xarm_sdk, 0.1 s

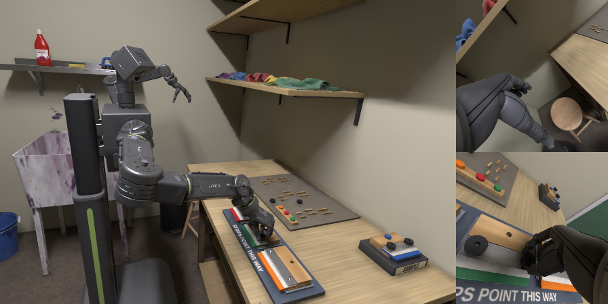R 425 -501 54, 1 0 -100, 89 -46 1, 2, tips 0 29 104, 24 50 105, 5 37 57, -8 34 52, -18 34 47. L 378 448 372, 0 0 -100, -100 0 0, 81, tips 13 10 103, 18 -89 104, 3 -90 105, -11 -90 102, -24 -88 86. Base. Camera 27 -1065 559, 39 87 -31, 92 -40 6
right.set_servo_cartesian([424.8, -501.0, 54.0, 179.7, -0.1, 62.7])
right.set_gripper_position(24)
right.move_thumb(0.3, 28.6, 104.4)
right.move_index(24.4, 49.7, 104.9)
right.move_middle(5.4, 37.4, 57.5)
right.move_ring(-7.7, 33.7, 52.1)
right.move_little(-17.9, 33.6, 46.7)
left.set_servo_cartesian([378.3, 448.1, 372.5, 179.9, -0.1, -90.0])
left.set_gripper_position(850)
left.move_thumb(12.6, 10.4, 103.3)
left.move_index(17.7, -89.1, 104.2)
left.move_middle(3.4, -89.6, 105.2)
left.move_ring(-10.5, -90.1, 102.1)
left.move_little(-23.6, -87.9, 85.7)
base.move(0.0, 0.0, 0.0)

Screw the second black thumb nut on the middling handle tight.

right.set_servo_cartesian([424.8, -501.1, 54.1, 179.7, -0.1, 62.7])
right.set_gripper_position(0)
right.move_thumb(12.4, 37.6, 102.4)
right.move_index(19.3, 39.5, 101.9)
right.move_middle(5.4, 37.4, 57.6)
right.move_ring(-7.7, 33.7, 52.6)
right.move_little(-17.6, 33.6, 46.5)
left.set_servo_cartesian([378.2, 448.0, 372.5, 179.9, -0.1, -90.0])
